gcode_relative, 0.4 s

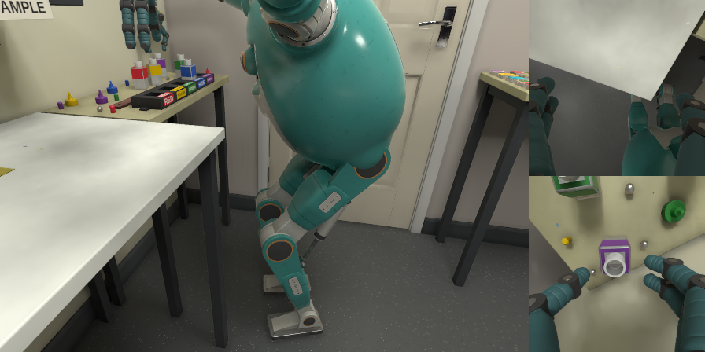R 521 -579 917, -1 0 -100, 71 70 -1, 59, tips 0 -38 145, 12 38 146, -12 37 146. L 358 240 1015, 0 0 -100, 0 -100 0, 126, tips 0 75 145, 12 -74 147, -12 -74 147. Base. Camera 210 879 1056, -9 -88 -46, -100 10 1

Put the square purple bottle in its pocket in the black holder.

T1 G91 G1 X-0.6 Y-0.6 Z-6.6 A0.3 B0.2 C-0.3 S57.2
T1 M100 (thumb) 0.0 1.7 0.0
T1 M100 (index) 0.0 -2.2 0.0
T1 M100 (middle) 0.0 -2.3 0.0
